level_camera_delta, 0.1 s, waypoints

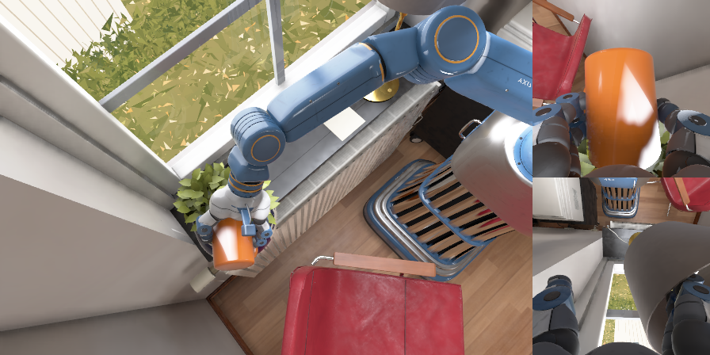R 359 344 638, 0 100 0, -76 0 -65, 115, tips 0 -72 116, 15 70 118, -15 70 118. L -124 604 91, -31 76 -57, -90 -42 -8, 70, tips 0 48 116, 14 -45 117, -16 -45 117. Camera 862, -9 94 32, 100 10 0

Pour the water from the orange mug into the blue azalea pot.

R501500501 L502496486502500500486t500483498i501515498m500516497
